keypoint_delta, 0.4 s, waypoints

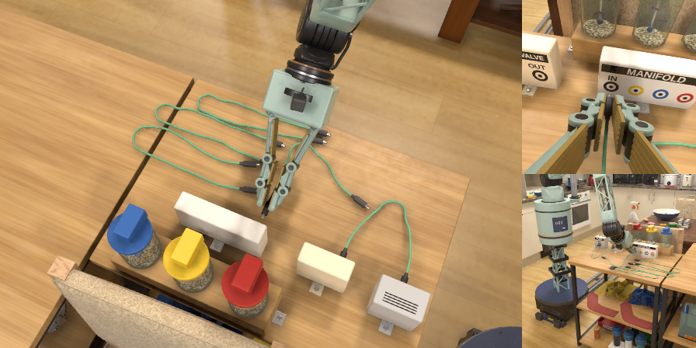R -10 980 427, -30 63 -71, -92 0 39, 11. Base. Camera 1795, -3 90 44, 100 3 0

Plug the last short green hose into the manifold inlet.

R495508488489502506509502498 B500500499
